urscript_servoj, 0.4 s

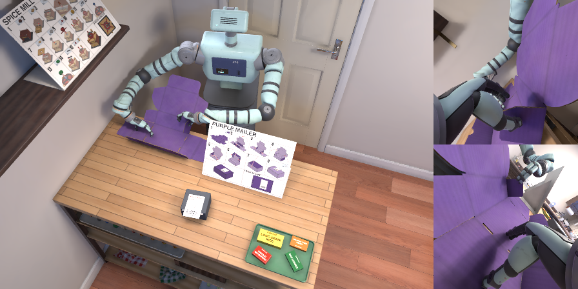R joints 16 62 2 83 133 -108 -42, 416 -433 903, 2 3 -100, 22 98 3, 81, tips 13 -10 103, 17 89 104, 4 90 105. L joints 73 16 -67 86 114 -45 -27, 369 -204 974, -10 -41 -91, 20 88 -42, 43, tips 13 -11 105, 18 -66 105, 4 -67 105. Torso joints 269. Base. Camera 1622 237 2446, -60 -13 -79, -17 98 -3
servoj([0.2860, 1.0741, 0.0268, 1.4475, 2.3260, -1.8931, -0.7397]) # right
rq_move(0) # right
set_thumb([0.013, -0.010, 0.103]) # right
set_index([0.017, 0.089, 0.104]) # right
set_middle([0.004, 0.090, 0.105]) # right
servoj([1.2826, 0.2828, -1.1651, 1.4954, 1.9819, -0.7773, -0.4791]) # left
rq_move(118) # left
set_thumb([0.013, -0.011, 0.105]) # left
set_index([0.018, -0.066, 0.105]) # left
set_middle([0.004, -0.067, 0.105]) # left
set_torso([0.269])
set_base([0.000, 0.000, 0.0000])

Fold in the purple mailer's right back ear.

servoj([0.2929, 1.0596, 0.0114, 1.4302, 2.3036, -1.8949, -0.7490]) # right
rq_move(29) # right
set_thumb([0.011, -0.005, 0.104]) # right
set_index([0.018, 0.089, 0.104]) # right
set_middle([0.003, 0.086, 0.106]) # right
servoj([1.4452, 0.1308, -1.2844, 1.3476, 1.9073, -0.8173, -0.2902]) # left
rq_move(126) # left
set_thumb([0.013, -0.013, 0.105]) # left
set_index([0.018, -0.067, 0.106]) # left
set_base([0.000, 0.000, -0.0001])
